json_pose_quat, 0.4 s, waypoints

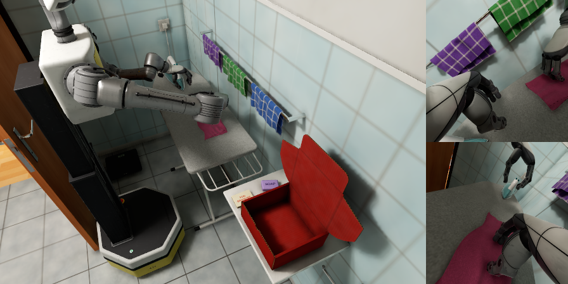R 574 26 38, 0 8 -100, 1 100 8, 46, tips 13 16 134, 24 77 135, 6 79 135, -11 77 131. L 516 252 148, 20 0 -98, -98 0 -20, 43, tips 14 -21 134, 25 -81 135, 7 -80 135, -11 -81 131. Base. Camera 184 -1079 999, 24 67 -70, 92 -39 -6
{"right": {"position": [0.574, 0.026, 0.038], "rotation": [0.000, -0.004, -0.999, -0.039], "gripper": 0.046, "thumb": [0.013, 0.016, 0.134], "index": [0.024, 0.077, 0.135], "middle": [0.006, 0.079, 0.135], "ring": [-0.011, 0.077, 0.131]}, "left": {"position": [0.516, 0.252, 0.148], "rotation": [0.074, -0.703, 0.703, -0.071], "gripper": 0.043, "thumb": [0.014, -0.021, 0.134], "index": [0.025, -0.081, 0.135], "middle": [0.007, -0.080, 0.135], "ring": [-0.011, -0.081, 0.131]}, "base": [0.000, 0.000, 0.000]}

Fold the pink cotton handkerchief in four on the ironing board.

{"right": {"position": [0.573, 0.031, 0.034], "rotation": [0.001, -0.004, -0.999, -0.045], "gripper": 0.037, "thumb": [0.014, 0.025, 0.134], "index": [0.025, 0.074, 0.135], "middle": [0.006, 0.078, 0.135], "ring": [-0.011, 0.073, 0.131]}, "left": {"position": [0.516, 0.252, 0.147], "thumb": [0.014, -0.022, 0.134], "index": [0.025, -0.080, 0.135]}}
